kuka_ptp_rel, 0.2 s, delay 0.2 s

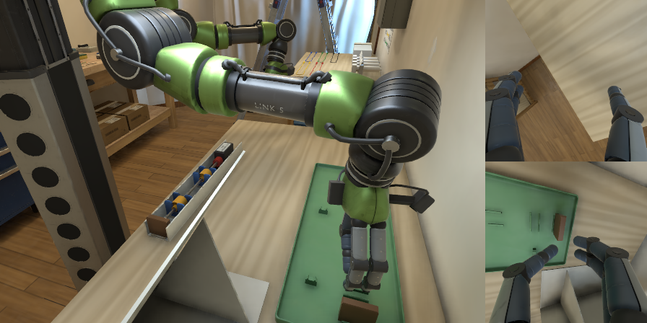R joints 32 23 65 18 -98 68, 516 -508 104, -9 -32 -94, -13 -93 33, 23, tips 0 -21 145, 12 19 146, -12 20 146. L joints 8 15 76 21 -112 21, 563 231 104, 29 -9 -95, -84 -49 -22, 126, tips 0 75 145, 12 -74 147, -12 -74 147. Torso joints 816. Base. Camera 346 -776 454, 5 86 -50, 100 -7 -2

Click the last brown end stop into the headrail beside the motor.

R: PTP_REL {A1 0.10, A2 0.71, A3 -3.17, A4 0.36, A5 2.75, A6 0.06}
L: PTP_REL {A1 -0.01, A2 0.03, A3 -0.06, A4 0.00, A5 0.02, A6 0.01}
